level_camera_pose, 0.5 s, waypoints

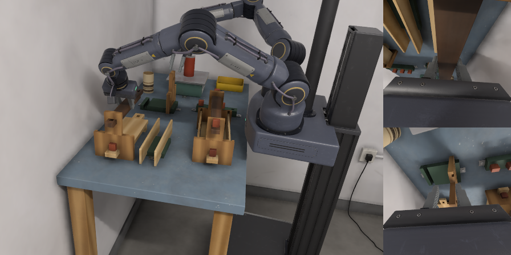R -43 470 1517, -19 93 -30, 95 10 -29, 36. L -206 498 1121, 9 85 51, -99 0 17, 36. Base. Camera 647, 3 46 89, 100 -7 0
R489618629481593470595510471036 L448624530509585551401500517036 B500500500

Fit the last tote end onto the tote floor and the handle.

R489635625494592461599500484036 L448624530509585552401500517000
